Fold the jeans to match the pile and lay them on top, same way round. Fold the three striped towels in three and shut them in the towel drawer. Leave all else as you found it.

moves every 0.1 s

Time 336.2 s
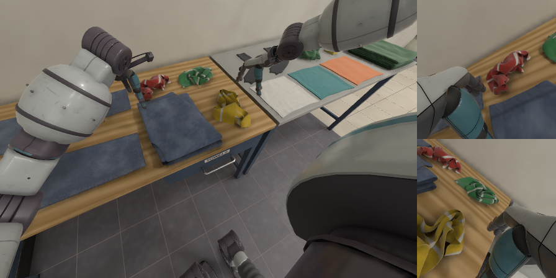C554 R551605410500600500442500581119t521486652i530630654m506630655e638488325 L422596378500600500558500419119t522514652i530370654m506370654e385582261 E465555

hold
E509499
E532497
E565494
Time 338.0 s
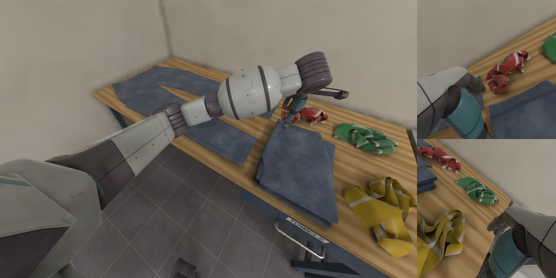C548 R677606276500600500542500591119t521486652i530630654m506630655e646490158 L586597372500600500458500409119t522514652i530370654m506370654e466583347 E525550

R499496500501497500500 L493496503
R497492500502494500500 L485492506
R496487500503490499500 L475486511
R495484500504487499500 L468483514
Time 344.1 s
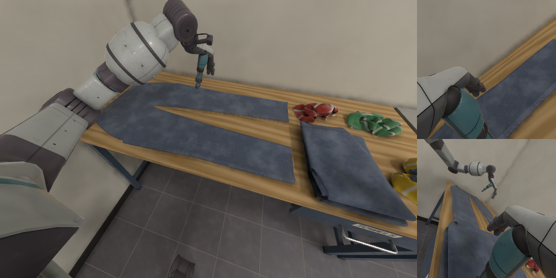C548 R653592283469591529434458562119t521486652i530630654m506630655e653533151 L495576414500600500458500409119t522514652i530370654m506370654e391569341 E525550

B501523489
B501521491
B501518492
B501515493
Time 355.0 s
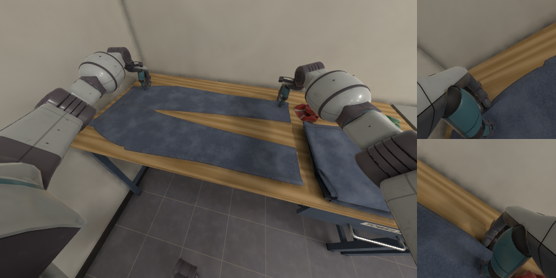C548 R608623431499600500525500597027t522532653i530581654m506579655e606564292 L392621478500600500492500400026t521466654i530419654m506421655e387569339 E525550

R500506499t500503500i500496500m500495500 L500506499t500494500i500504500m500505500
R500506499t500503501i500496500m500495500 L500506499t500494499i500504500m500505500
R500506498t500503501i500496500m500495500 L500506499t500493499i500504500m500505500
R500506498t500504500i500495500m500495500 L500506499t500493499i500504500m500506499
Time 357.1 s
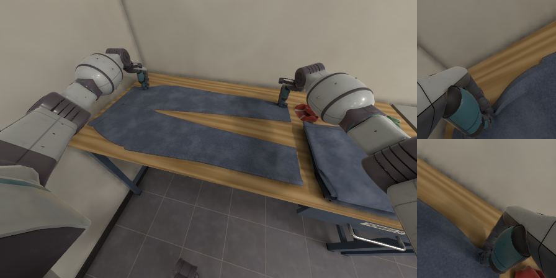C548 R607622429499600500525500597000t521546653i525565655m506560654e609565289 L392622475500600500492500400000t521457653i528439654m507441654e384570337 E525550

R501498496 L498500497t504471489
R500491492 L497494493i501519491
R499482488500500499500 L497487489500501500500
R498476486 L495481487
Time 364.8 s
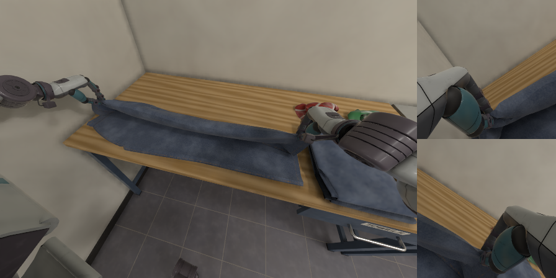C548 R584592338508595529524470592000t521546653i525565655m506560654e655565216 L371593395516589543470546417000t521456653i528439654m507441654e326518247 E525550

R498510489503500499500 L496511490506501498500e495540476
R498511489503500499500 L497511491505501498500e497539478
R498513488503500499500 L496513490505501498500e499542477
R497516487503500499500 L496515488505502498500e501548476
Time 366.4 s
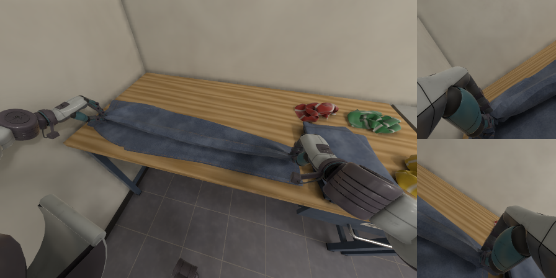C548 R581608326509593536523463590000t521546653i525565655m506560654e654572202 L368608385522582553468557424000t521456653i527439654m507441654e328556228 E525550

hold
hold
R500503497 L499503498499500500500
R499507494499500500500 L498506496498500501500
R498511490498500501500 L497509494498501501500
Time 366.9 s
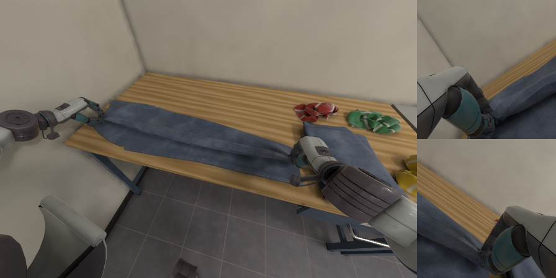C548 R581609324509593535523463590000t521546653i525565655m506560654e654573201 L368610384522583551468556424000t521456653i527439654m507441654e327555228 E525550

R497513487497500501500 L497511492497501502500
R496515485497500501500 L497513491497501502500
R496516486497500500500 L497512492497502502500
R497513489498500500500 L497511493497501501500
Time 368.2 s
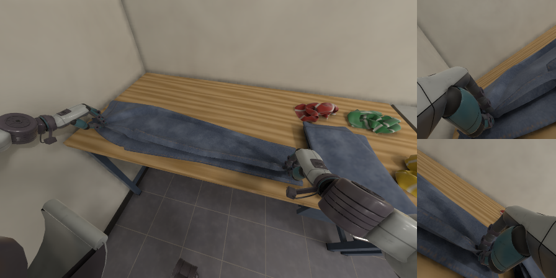C548 R578617316508596528525471593000t523548652i532567654m506563653e654574198 L366617379520588543463547420000t522455652i530436654m506436653e326550229 E525550

R500499500495500501500t498472501i498528500m500527501 L500499500494500503500t500525501i499473500m500474501
R500499500495500501500t499480501 L501499499494500503500t500518500i500480499m500485499
R500499499495500501500t500493499i499507499m500507498 L501499500495500502500i500490499m500491499
R500499500495500502500t500499500m500504500 L501499500495500502500t500501500i500496500m500495500
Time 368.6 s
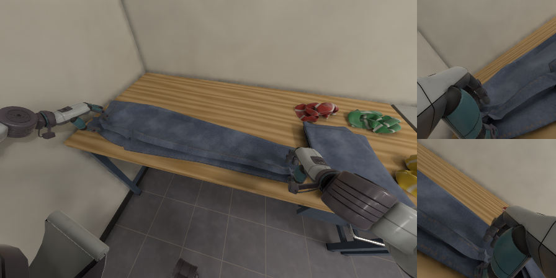C548 R578617316506597522525477594049t521522653i530594655m506590654e654572200 L366616379516592536462540417047t522477653i530409654m506411654e325538235 E525550

R500499500495500502500i500499500 L499499500494500503500
R500499500495500501500 L500499500494500503500
R500499500496500501500 L500499500495500503500e502470517
R499498500496500501500t500501500 L501499500495500503500
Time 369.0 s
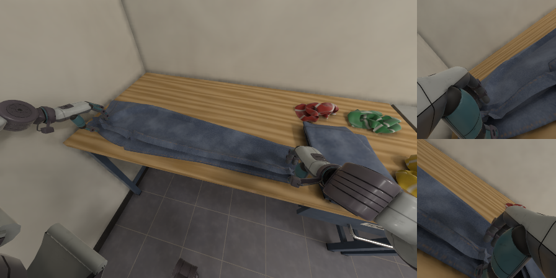C548 R578617316504599515525484596051t521522653i530593654m506593655e654572203 L365616378513595529460532414051t522478653i530407654m506407654e325526241 E525550

R500499499495500501500 L501499500494500503500
R500499500495500501500 L500498500495500502500
R500500500496500501500 L500500500496500502500
R500499500 L500500500497500502500
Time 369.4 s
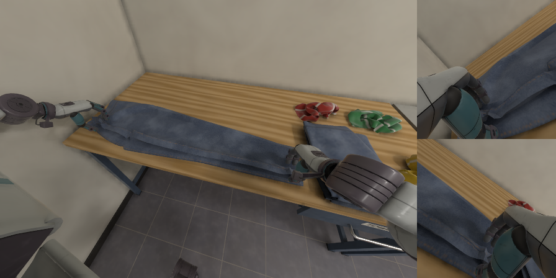C548 R578616315503600508525492596050t521523653i530593654m506593655e654570205 L365615378510597521459523412050t522478653i530407654m506407654e326516246 E525550

R500499500499500500500 L500499500498500501500
hold
R500500500
hold
hold
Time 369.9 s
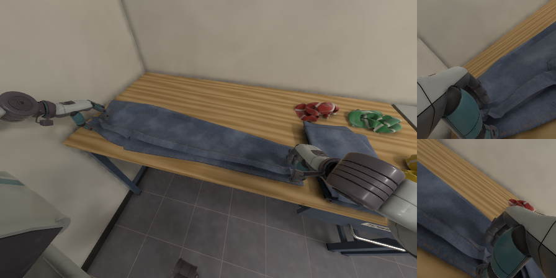C548 R578616315503600507525493596050t521523653i530593654m506593655e655570206 L365615378509598519459521411050t522478653i530407654m506407654e327514248 E525550

R500500501498500501500 L500500501498499501500
R500500501497500501500e500495505 L500500501495499502500
R501501502495500501500 L501501502492498503500e505481519
R501501503493500502500 L501501503491498504500
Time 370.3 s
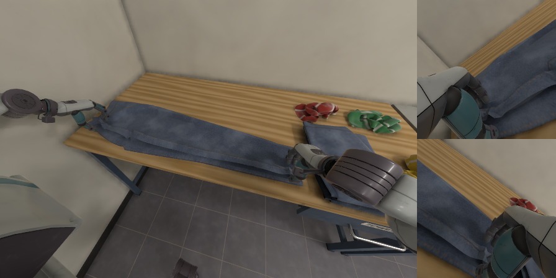C548 R578616315502600504525496597050t521523653i530593654m506593655e655569208 L365615378507599515460516410050t522478653i530407654m506407654e328510253 E525550

R501501503493500503500 L501502503490498505500
R500500502493500502500 L501501503490498505500
R500501501493500502500 L501500503490497504500
R500501502493500502500 L500500502490497504500
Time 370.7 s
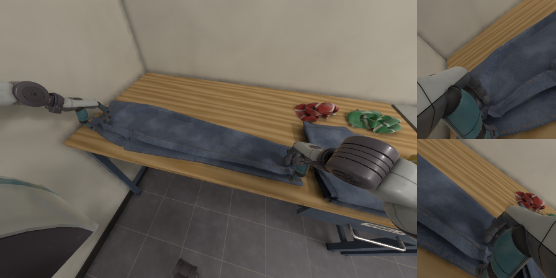C548 R578617316499600493525507596050t521523653i530593654m506593655e654569212 L366616379500600500462500407050t522478653i530407654m506407654e331504261 E525550

R501501502493500502500 L500501502489498505500
R501500502493500502500 L501501502490498505500
R500500501493500502500 L501501502491497504500
R499501499494500502500 L499501500492497503500
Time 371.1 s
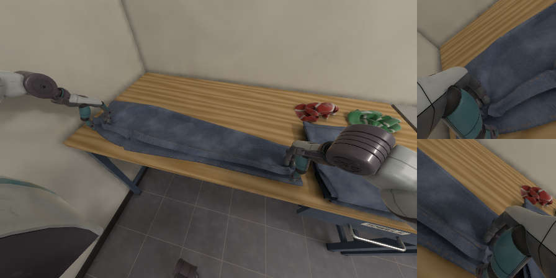C548 R578617316495598482525519595050t521523653i530593654m506593655e654569216 L366617379494598484467483407050t522478653i530407654m506407654e332504268 E525550

R498501494495500501500 L498501495494496502500
R497501489497500501500 L497501490496496501500
R496501486497500501500 L496501486497496501500
R496501484 L496501484498496501500
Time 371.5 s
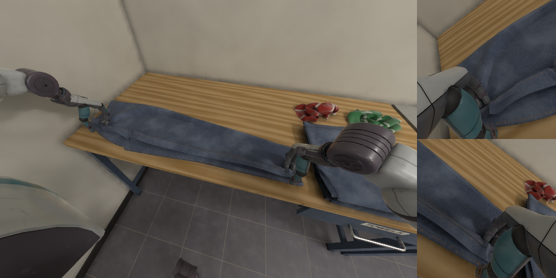C548 R577618312494597476525525594050t521523653i530593654m506593655e654569216 L365617375493597476473476407051t522478653i530407654m506407654e333502269 E525550

R496500486498500500500 L495500485499497501500
R497500487 L495500486
R497500488 L496500487
R497500488e503496493 L496500488
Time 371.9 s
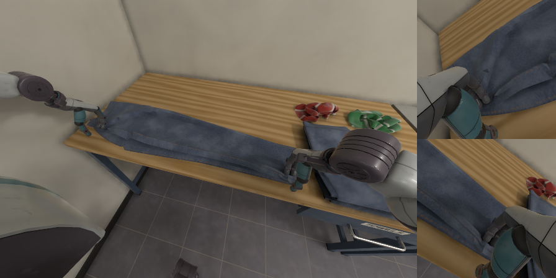C548 R576618306494597475525526593050t521523653i530593654m506593655e654568213 L363617369493597476475475406051t522478653i530407655m506407654e333498265 E525550

R497500489e503495493 L496500487
R497500489 L496501487
R497500492 L496500490
R498501494 L497500493
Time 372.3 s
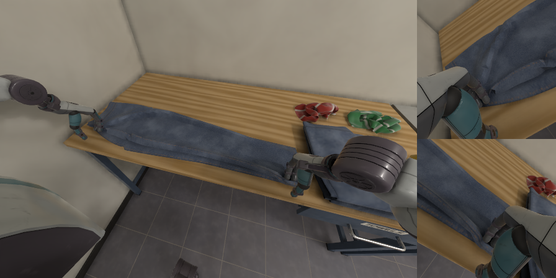C548 R574618302494597475525526593050t521523653i530593654m506593655e655567210 L361617364493597476475475406051t522478653i530407655m506407654e333495262 E525550

R499500497 L499500496
hold
hold
hold
hold
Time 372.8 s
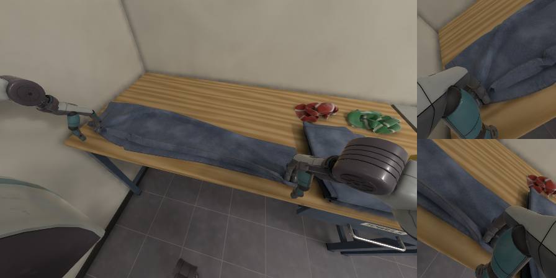C548 R574618301494597475525526593050t521523653i530593654m506593655e655567210 L361617363493597475475474406051t522478653i530407655m506407654e333494261 E525550

R501500500500498500500
R501501500500496500500
R502501499500493500500
R502501499500491501500
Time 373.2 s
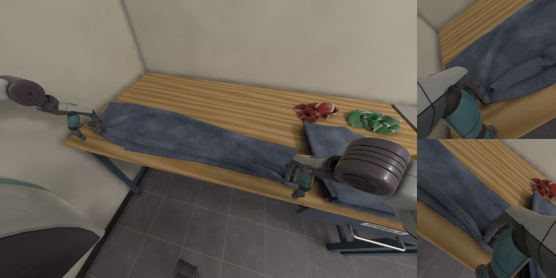C548 R575618301496597474518526595050t521523653i530593654m506593655e655567209 L361617363493597475475474406051t522478653i530407655m506407654e333494261 E525550

R503500500500491500500
R503501500500491500500
R503501500500491500500
R503501500500490501500
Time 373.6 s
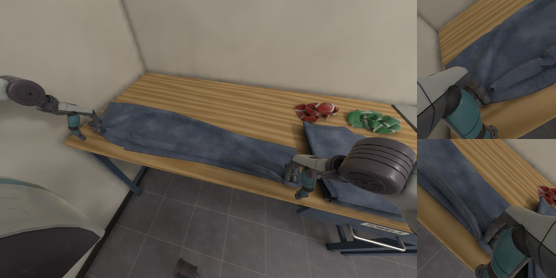C548 R576619301499597474504526596050t521523653i530594654m506593655e656565206 L361617363493597475475474406051t522478653i530407655m506407654e333494261 E525550

R503501500500490500500i500499501
R503501500500491500500
R502500500500493500500
R501500500500495501500
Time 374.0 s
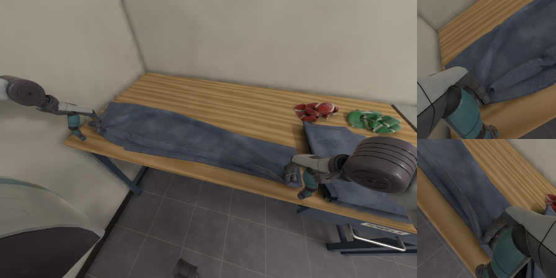C548 R577619301502597474493526596050t521523653i530594656m506593655e656564205 L361617363493597475475474406051t522478653i530407655m506407654e333494261 E525550

Ri500498499
R501501500500499500500
hold
R500500500
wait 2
Ri500500499
R500501500
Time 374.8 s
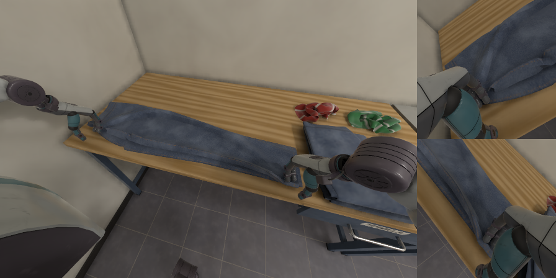C548 R577619301502597474491526596050t521523653i530593654m506593655e656564204 L361617363493597475475474406051t522478653i530407655m506407654e333494261 E525550

hold
hold
R500501500i499500501
hold
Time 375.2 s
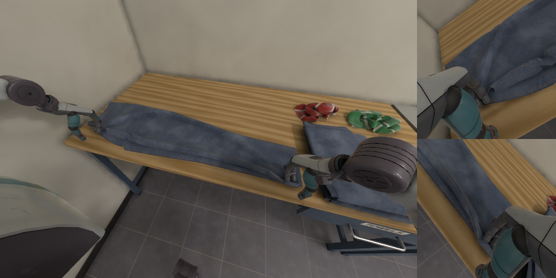C548 R577619301502597474491526596050t521523653i530593654m506593655e656564204 L361617363493597475475474406051t522478653i530407655m506407654e333494261 E525550

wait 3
R501500501i501499500
R501501502
R501501504
R502501506
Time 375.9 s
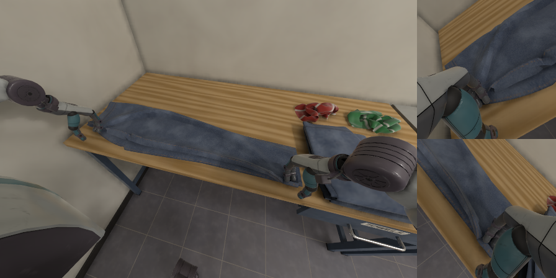C548 R578619302502597474491526596049t521523653i530592655m506593654e656565205 L361617363493597475475474406051t522478653i530407655m506407654e333494261 E525550

R502500507i500501500
R502500507
R502501506
R502501506
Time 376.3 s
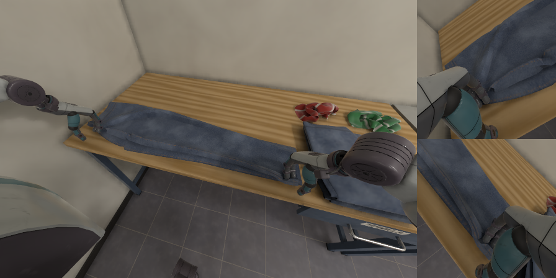C548 R578619305502596474491526596049t521523653i530592655m506593654e656565207 L361617363493597475475474406051t522478653i530407655m506407654e333494261 E525550

R502501507
R502500507
R501501505501500500500i499502500
R501501504m500501500
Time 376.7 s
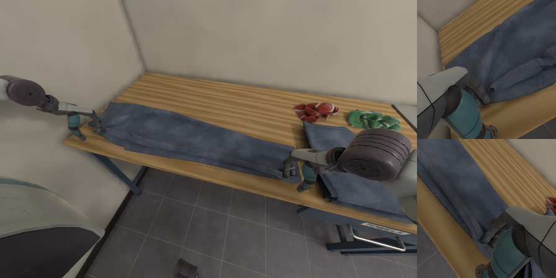C548 R579620307502597474491526596049t521523653i530592655m506593654e656566208 L361617363493597475475474406051t522478653i530407655m506407654e333494261 E525550

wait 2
Ri500502500
hold
Rm500502500
R500501500
R500502500i501502501
R500503500m500501501
Ri501502500
R500503500
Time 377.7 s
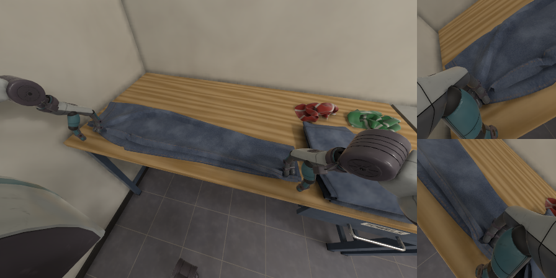C548 R579620308502597475491525596050t521523653i530592655m506593654e656566208 L361617363493597475475475406051t522478653i530407655m506407654e333494261 E525550

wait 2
Ri500503501
R500503500
hold
Ri500504501
hold
Rm499503501 L501499501
L507492500
Ri501505500 L514484499499501500500
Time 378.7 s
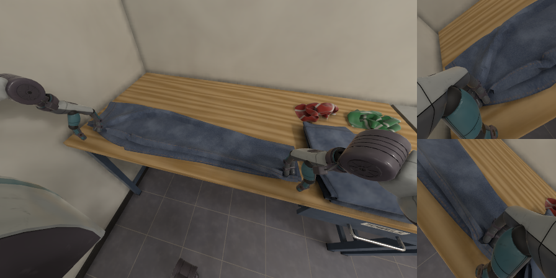C548 R579620308502597476491525596049t521523653i529592655m505593655e656566208 L363615363493597475475474407051t522478653i530407655m506407654e334494261 E525550

L524476498499503500500
L532473499500504500500
L536480498500505500500
L539489497499505500500
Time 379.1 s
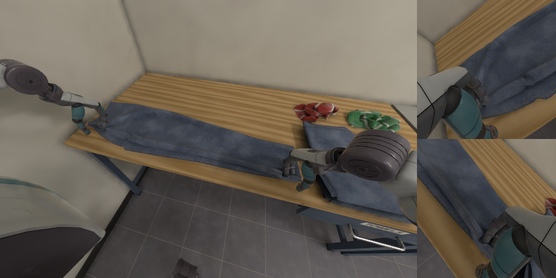C548 R579620308502597476491525596050t521523653i530593654m505593655e656566208 L376606362491597476469474408051t522478653i530407655m506407654e335490260 E525550

Ri500505501m500503501 L541494497499506499500
Rm501503500 L543495497500506499500
L544495496500506500500
L545495496500506500500
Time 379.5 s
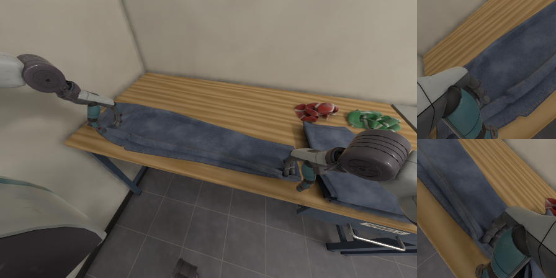C548 R579620308502597476491525596050t521523653i530593655m506594654e656566208 L392604361490597476463474411051t522478653i530407655m506407654e335491264 E525550

R500504500 L546495496499506500500
L547496496499506499500
R500503500m500501501 L548497495500506499500e499521519
L548498495500506500500
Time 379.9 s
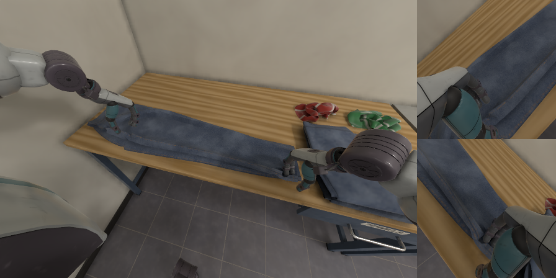C548 R579620308502597476491525597050t521523653i530593655m506594654e656566208 L414601358487597477454474415051t522478653i530407655m506407654e335497271 E525550

L549498495500506500500
L549498495500506500500
Ri500505500m499501500 L549498495500506499500
L549499495500506499500
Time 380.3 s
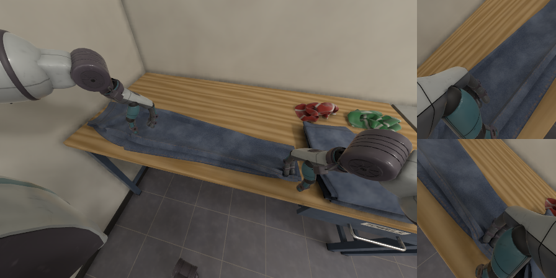C548 R579619308502597476491525596050t521523653i530593655m506594654e656566208 L435600356486597478447474419051t522478653i530407655m506407654e335510283 E525550

L548500494500506500500
L548500494500506500500
L547500495500506500500
L547500495500506500500
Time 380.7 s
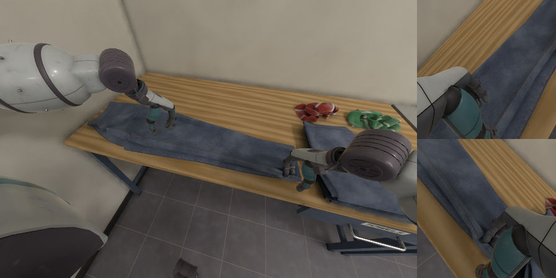C548 R579620308502597475491525596050t521523653i530593654m505594654e656566208 L452600354484597480441474424051t522478653i530407655m506407654e340535298 E525550

Rm500501501 L547500494500506500500e530562538
L548501492499507500500e536556538
L548501491500507500500
Ri501504501 L549503490500506500500
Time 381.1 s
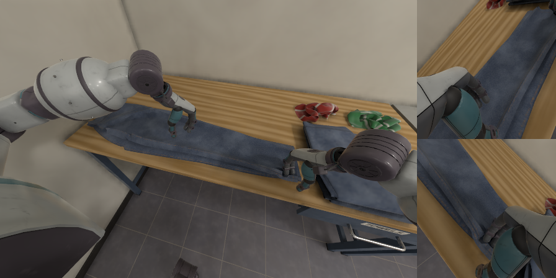C548 R579620308502597475491525596050t521523653i530594654m506594655e656566208 L473600351482597481434474430051t522478653i530407655m506407654e355560314 E525550

R500504500 L549503490500506500500
L548503489500506500500
Rm500501500 L548504488500506500500
R500503499 L548505487500507500500
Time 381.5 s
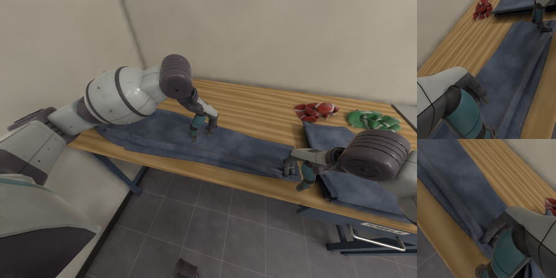C548 R579620308502597476491524597050t521523653i530593655m506593655e656566208 L496602345481597482427474437051t522478653i530407655m506407654e375576327 E525550

L547505487500507500500e549521524
L546506486500506500500
L544506486500506500500
Rm501501500 L543507486500506500500
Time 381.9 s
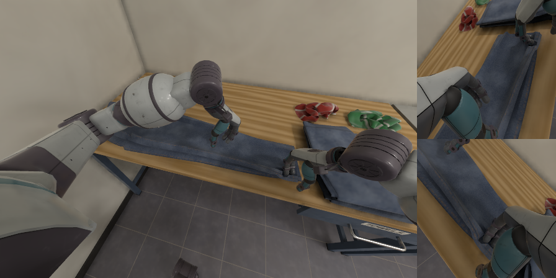C548 R579619308502597476491525597050t521523653i530593655m506593654e656566208 L515604339478596484422473444051t522478653i530407655m506407654e396585337 E525550

Ri500504500 L541508487500506500500
L539509487501506499500
L536513487501505499500
Rm500501501 L533518487500503499500
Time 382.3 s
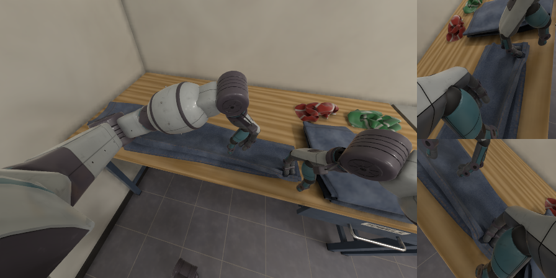C548 R579619308502597476491525596050t521523653i530593654m506593654e656566208 L531609334477596486418474450051t522478653i530407655m506407654e413591340 E525550

Rm499501501 L526520489
L517518492500501500500
R500504500 L508512496
Ri500504501
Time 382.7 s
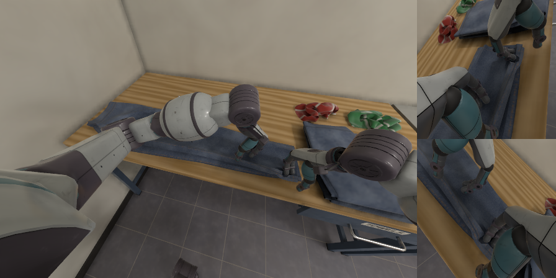C548 R579620308502597476491524597050t521523653i530593654m506593655e656566208 L537615331477596486417473451051t522478653i530407655m506407654e421596340 E525550

R500503499m500501500
hold
hold
R500504500 L504501500
L507502500
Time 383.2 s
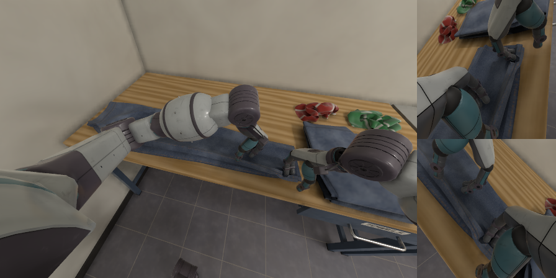C548 R579619308502597476491524597050t521523653i530593655m506593654e656566208 L538615331477596487417474451051t522478653i530407655m506407654e421596339 E525550

L511503499
L513504498500500499500
L514504496e511501501
L512503496
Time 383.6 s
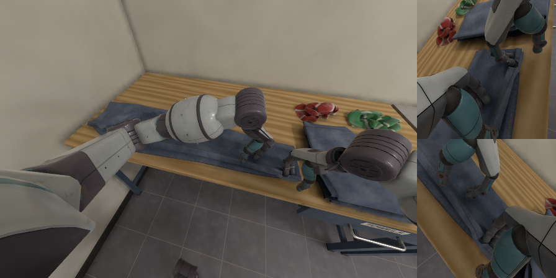C548 R579620308502597476491524597050t521523653i530593655m506593654e656566208 L543617330478597486417474451051t522478653i530407655m506407654e426597340 E525550

L510502496
L508503495
Rm500501501 L505503495
L503503495
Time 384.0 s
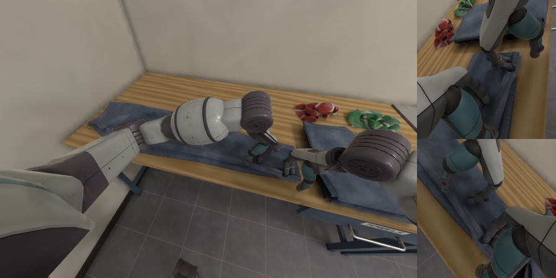C548 R579620308502597476491524597050t521523653i530593655m506593654e656566208 L546617328478597487417474451051t522478653i530407655m506407654e429598340 E525550

L501502494
L499501492
L498501490
L497501489
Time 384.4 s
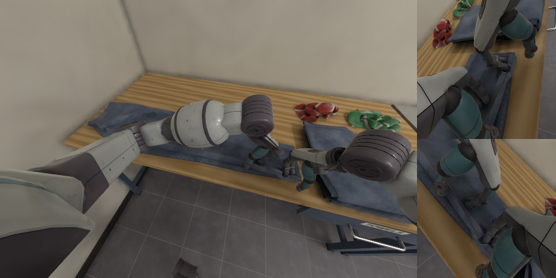C548 R579620308502597476491524597050t521523653i530593655m506593655e656566208 L546618324478597487417474451051t522478653i530407654m506407654e430599339 E525550

Rm500501500 L497501489
L497501490500500500500
L496501491
L495501492
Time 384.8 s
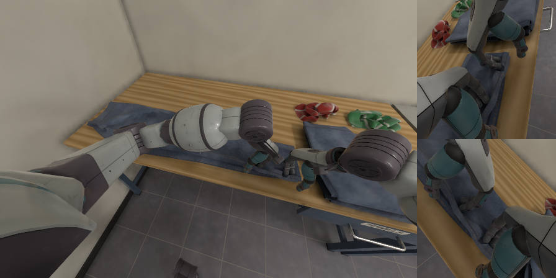C548 R579620308502597476491524597050t521523653i530593655m506593654e656566208 L544618320478597487417475451051t522478653i529407654m506407654e429600338 E525550

L493501492i501500500
Ri501505500 L492501493
L491501494
L490501495
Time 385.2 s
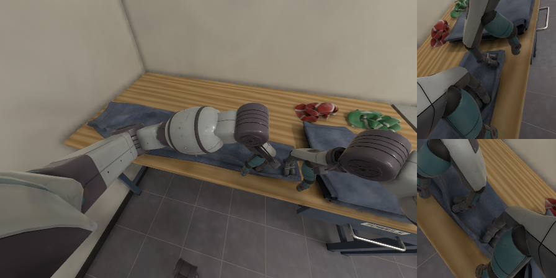C548 R579620308502597476491524597050t521523653i530593655m506593654e656566208 L542618317479597487417475451051t522478653i530406655m506407654e427601337 E525550

L491501496
L493501498
Ri500504501 Li499502500
hold
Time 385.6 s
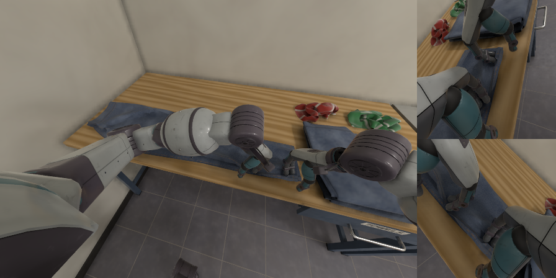C548 R579620308502597476491524597050t521523653i530593654m506593654e656566208 L538618316479597487417475451051t522478653i530406655m506407654e424601337 E525550

hold
L499501500
Rm500502501 L496501500i500501500
L492501501
